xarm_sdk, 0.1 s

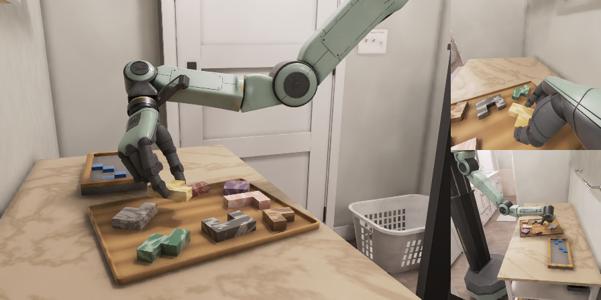R 599 220 71, -48 15 -87, 28 96 1, 30, tips 19 21 149, 19 88 150, 8 53 81, -13 48 73. Base. Camera 455 892 316, 5 -97 -25, -100 -5 -1
arm.set_servo_cartesian([598.8, 220.5, 71.5, 179.0, -29.9, 164.3])
arm.set_gripper_position(223)
arm.move_thumb(19.2, 21.0, 148.6)
arm.move_index(19.2, 88.0, 149.6)
arm.move_middle(7.9, 52.8, 80.9)
arm.move_ring(-13.1, 48.2, 72.7)
base.move(0.0, 0.0, 0.0)

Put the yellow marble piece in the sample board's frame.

arm.set_servo_cartesian([612.0, 200.6, 77.6, 178.8, -30.3, 155.0])
arm.set_gripper_position(116)
arm.move_thumb(22.3, 59.3, 137.6)
arm.move_index(25.5, 50.1, 136.8)
arm.move_middle(7.9, 52.8, 78.0)
arm.move_ring(-13.1, 49.3, 69.9)
base.move(0.2, 0.0, 0.0)
